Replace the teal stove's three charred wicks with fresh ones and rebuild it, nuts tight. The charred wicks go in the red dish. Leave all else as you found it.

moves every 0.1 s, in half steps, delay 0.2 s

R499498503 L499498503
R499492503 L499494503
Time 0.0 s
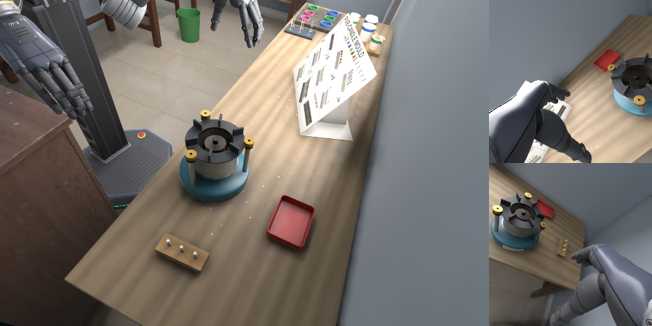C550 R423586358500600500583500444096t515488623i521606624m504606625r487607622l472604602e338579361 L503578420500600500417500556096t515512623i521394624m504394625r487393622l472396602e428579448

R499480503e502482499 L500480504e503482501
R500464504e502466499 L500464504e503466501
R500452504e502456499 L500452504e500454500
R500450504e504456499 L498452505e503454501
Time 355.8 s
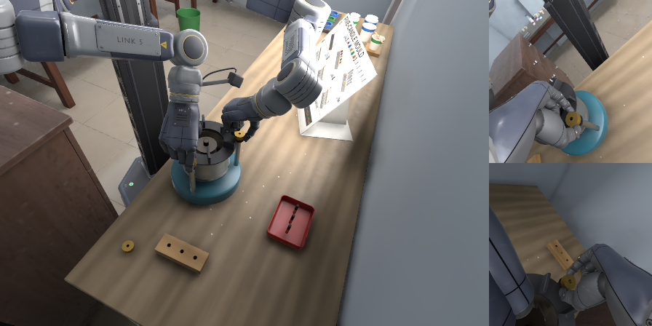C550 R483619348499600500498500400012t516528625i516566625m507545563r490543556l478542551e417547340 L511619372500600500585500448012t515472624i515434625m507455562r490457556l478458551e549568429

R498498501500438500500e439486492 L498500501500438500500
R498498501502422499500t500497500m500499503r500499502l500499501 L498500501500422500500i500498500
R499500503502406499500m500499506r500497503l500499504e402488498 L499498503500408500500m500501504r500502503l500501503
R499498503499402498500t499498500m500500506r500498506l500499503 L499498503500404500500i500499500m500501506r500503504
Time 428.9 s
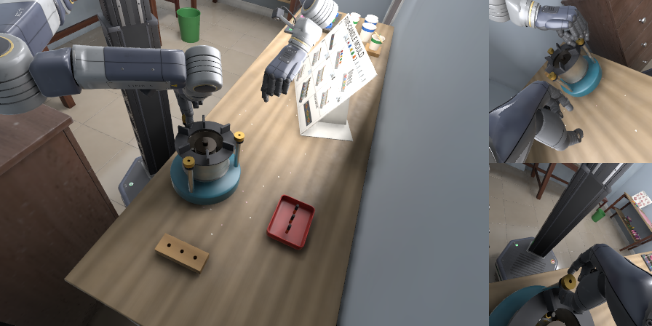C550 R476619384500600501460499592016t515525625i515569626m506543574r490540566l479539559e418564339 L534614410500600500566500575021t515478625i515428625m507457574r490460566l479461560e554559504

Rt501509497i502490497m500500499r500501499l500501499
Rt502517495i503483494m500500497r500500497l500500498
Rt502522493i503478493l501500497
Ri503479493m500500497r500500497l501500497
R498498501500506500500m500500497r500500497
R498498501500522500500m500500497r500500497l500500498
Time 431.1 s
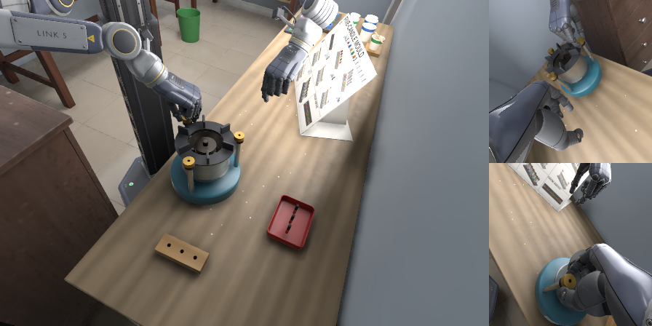C550 R476619384500600500600500501010t516530624i516565626m506545563r490543555l478542551e387547339 L534614409500600500566500575021t515478625i515428625m507457574r490460566l479461560e554559504

R497498499500580500500e594532498
R497498499500582500500
R497498499498578501500e613508514
R497498499498564501500e593496517
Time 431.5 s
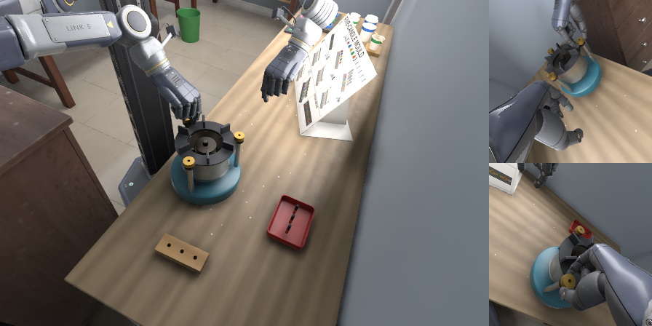C550 R476619384500600501585500448010t516529624i516565626m506545563r490543555l478542551e401556337 L534614409500600500566500575021t515478625i515428625m507457574r490460566l479461560e554559504

R496498500498546501500
R496498500500526500500
hold
hold
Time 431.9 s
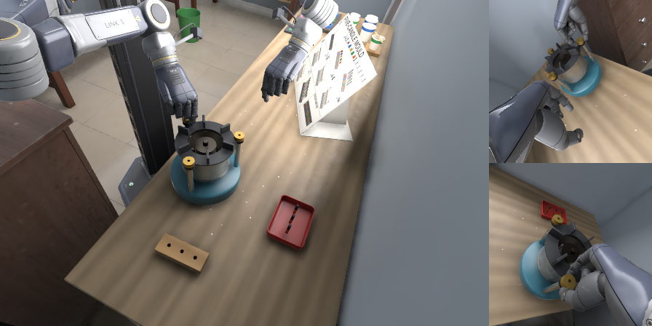C550 R476619384500600500556500417010t516529624i516564626m506545563r490543555l478542551e420558340 L534614410500600500566500575021t515478625i515428625m507457574r490460566l479461560e554559504

hold
R498498501t501516495i502483494
R498498501500496500500t500506498i500493498
R498498501500484500500t500499500i500501500
R496498501500468500500t500499500i500502500
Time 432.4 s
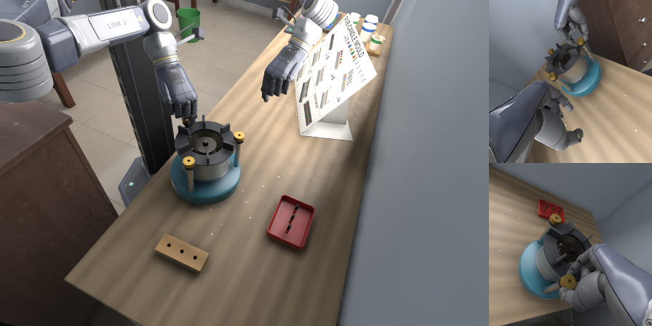C550 R476619384500600500555500416011t516529624i516564625m506545563r490543555l478542551e422558341 L534614410500600500566500575021t515478625i515428625m507457574r490460566l479461560e554559504

R496498501500448500500t500498500i501503500e429474483
R496500501500430500500t500497500i501504500
R496500500500416500500t499496500i500504500m500499504r500499502l500499501
R496500501500408500500m500500506r500498506l501498505e384464500
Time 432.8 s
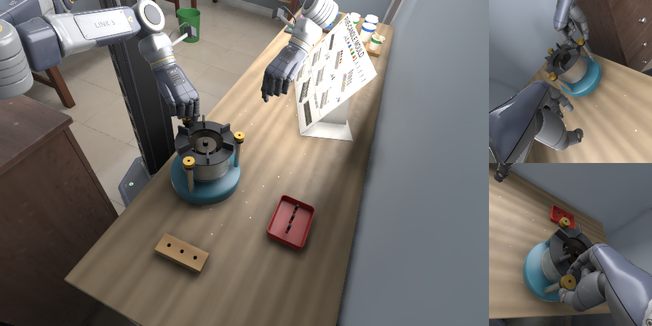C550 R476619384500600500573500432014t516526624i516567626m506545563r490543555l478542551e413556338 L534614410500600500566500575021t515478625i515428625m507457574r490460566l479461560e554559504

R496500501502410499500i499502500m500500506r500498504l500499504
R497500503502418499500m500500506r501497504l501499506e447430519
R500500500502432499500m500499504r501498504e476442516
R502500499502442499500m500499503l501499504
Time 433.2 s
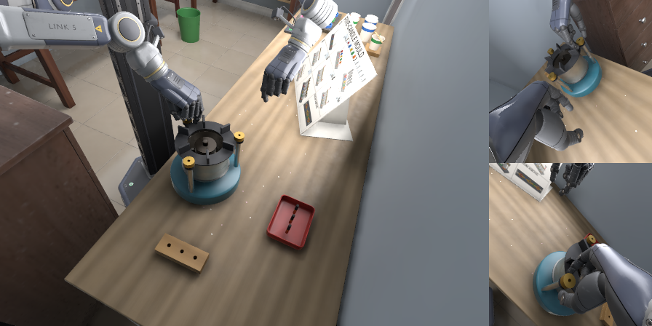C550 R476619384499600499600501490020t516523624i515571625m506544569r490541560l478540554e391548338 L533614409500600500566500575021t515478625i515428625m507457574r490460566l479461560e554559504

R500498500502446499500m500500502r500500502e486522497
R498498501499442498500r499500502e482574488
R498498501501436497500i500499500r499501501e488616485
R498500501502430499500r500501501e513612490
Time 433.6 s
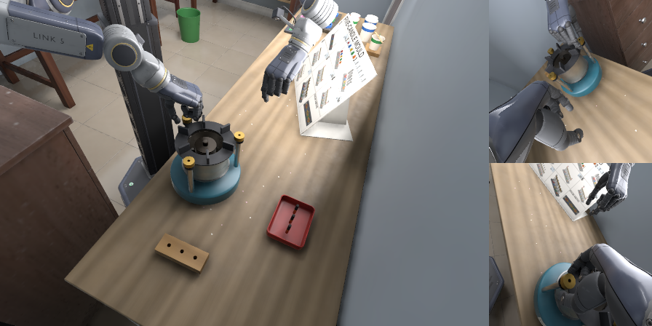C550 R476619384499600499593501536020t515523624i515571625m506543573r491539564l479539559e387542340 L534614410500600500566500575021t515478625i515428625m507457574r490460566l479461560e554559504

R496502501500416500500r500501501
R497500503498402501500
R499498503498396501500e591524497
R501500502500398500500
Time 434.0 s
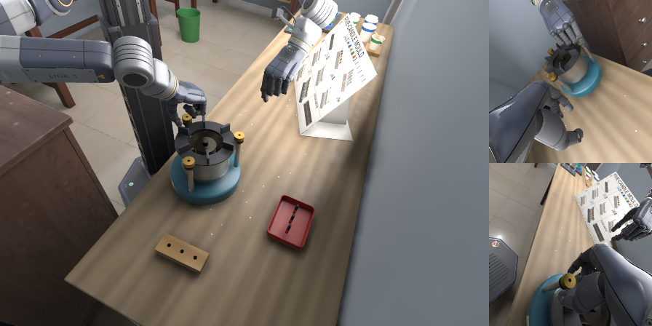C550 R476619384500600500561500579020t515522624i515571625m506543574r490540566l479539560e389563338 L533614409500600500566500575021t515478625i515428625m507457574r490460566l479461560e554559504

R498500501500410500500e593500507
R496500501497424499500e576488509
R496498501497442499500e557478508
R498498501500460500500
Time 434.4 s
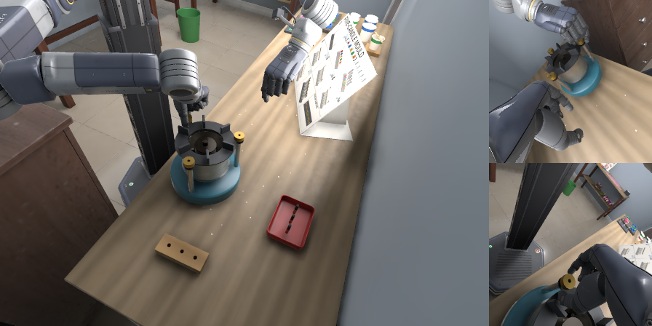C550 R476619384500600501492499600020t515522624i515571625m506543574r490540566l479539560e409567338 L534614409500600500566500575021t515478625i515428625m507457574r490460566l479461560e554559504

R497500499500478500500
hold
hold
hold
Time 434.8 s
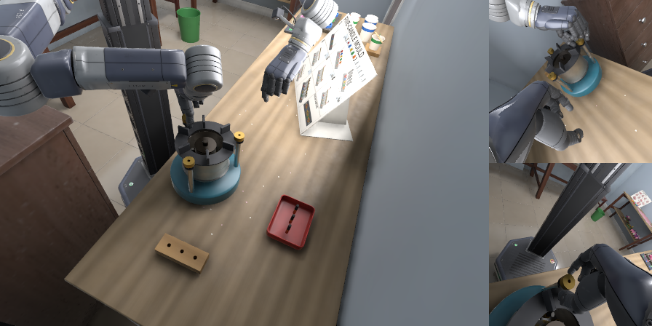C550 R476619385500600501460500592020t515522624i515571625m506543574r490540566l479539560e418565340 L534614410500600500566500575021t515478625i515428625m507457574r490460566l479461560e554559504

hold
Ri500499500
Rt500504500i500495500
hold
Rt500504500i500495500
Rt500504500i500499500
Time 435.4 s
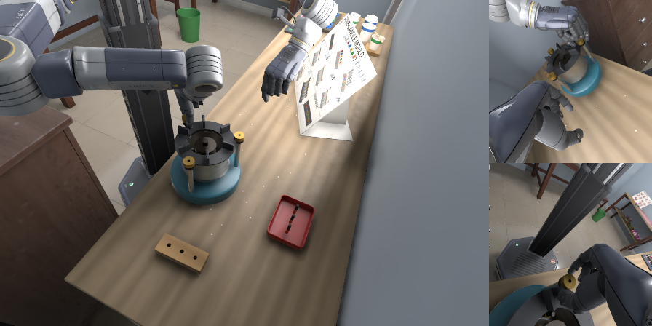C550 R476619384500600500460500592018t515523624i515569626m506543574r490540566l479539560e418565340 L534614410500600500566500575021t515478625i515428625m507457574r490460566l479461560e554559504

hold
Rt499500500i500497499
Rt500507498i501488497m500500499r500500499l500500499
Rt501515495i503481494m500500497r500500497l500500497
Rt502520494i504478493l501500497
Rm500500497r500500497l501501497
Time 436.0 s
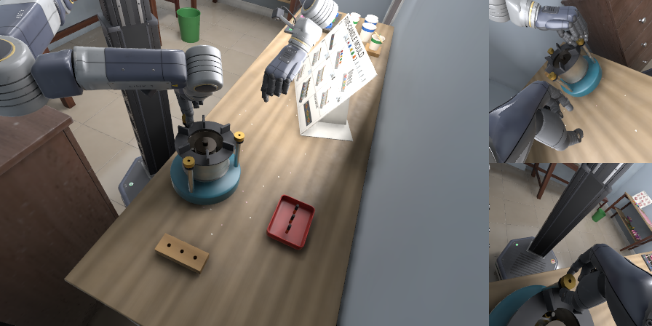C550 R476619384500600500460500592011t515528624i515566625m506543573r490540565l479539559e418565340 L534614410500600500566500575021t515478625i515428625m507457574r490460566l479461560e554559504

R498498501500510500500m500500497r500500497l501501497
R498498501500526500500t501513496i501485495m500500497r500500497e476496494
R497498499500546500500t500507498i499491497m500500497r500500497l500500498
R497498499500564500500t501507498m500500497r500501497l500500498e438502490
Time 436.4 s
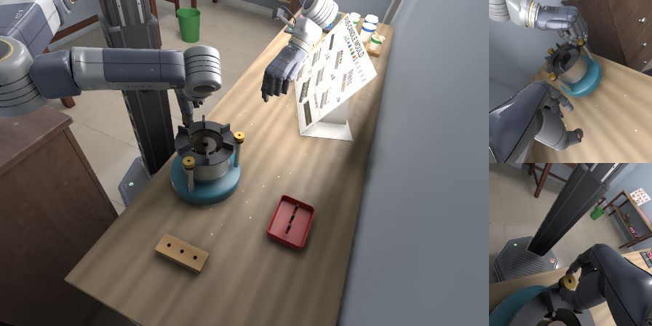C550 R476619385500600500466500594010t516529624i517565625m507544569r490540561l479540555e417565339 L534614410500600500566500575021t515478625i515428625m507457574r490460566l479461560e554559504

R497498499499580498500t503510498i501488497m500500497l500500498
R497500499499594498500t503512497i502486496m500500497r500501498l500501498e410488495
R497498499500600500500t502514496i502484495m500501498
R497498499500600500500t502516495i502482494m500501498r499501499l500501499e420464504
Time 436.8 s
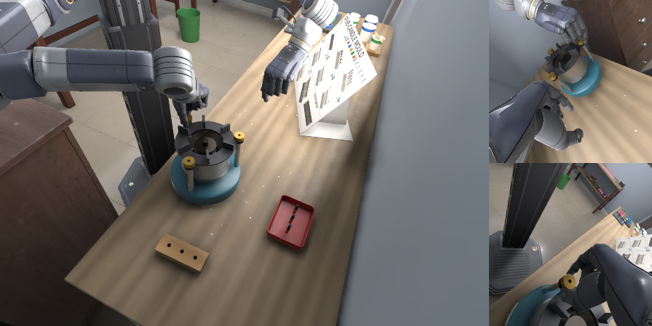C550 R476619385500600500517500599011t515528624i515565625m507544565r490541558l479540552e404565337 L534614410500600500566500575021t515478625i515428625m507457574r490460566l479461560e554559504

R497498499499592498500t503518494i503480493l500501499
R497498499499582498500t503519494i504479493r500501499e461432509
R497498499499572498500r500501499
R498498501500564500500r500501499e501434508
